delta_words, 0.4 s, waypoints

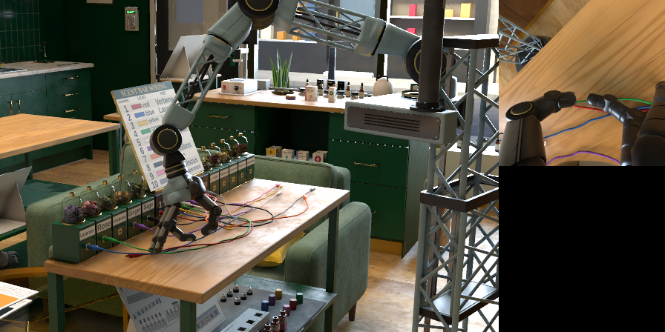R -125 647 1982, 34 92 -19, -88 24 -41, 17, tips 0 -22 158, 30 124 157, 0 19 160, -30 125 157. Base. Camera 1569, 0 22 98, 100 -2 0

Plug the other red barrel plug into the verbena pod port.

R right 30 up 2 near 25 tipaway 0 open 1t500500500i500500499m500500500r500500500 B500500500
